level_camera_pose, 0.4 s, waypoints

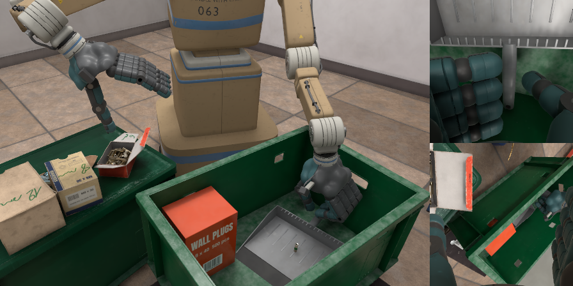R -203 380 755, 59 80 11, 79 -60 10, 156, tips 0 -96 181, 43 93 184, 14 93 184, -14 93 184, -43 93 184. L 318 690 691, 15 99 -2, -72 13 68, 26, tips 0 42 180, 43 -10 145, 14 -10 145, -14 -10 145, -43 -10 145. Camera 931, 0 55 83, 100 0 0
R449595439559580511579440510156t500500500i500500500m500500500r500500500l500500500 L579672423515599498428513568026t500500500i500500500m500500500r500500500l500500500

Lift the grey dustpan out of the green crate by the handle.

L584683425517599498429513569026i500500499l500500499
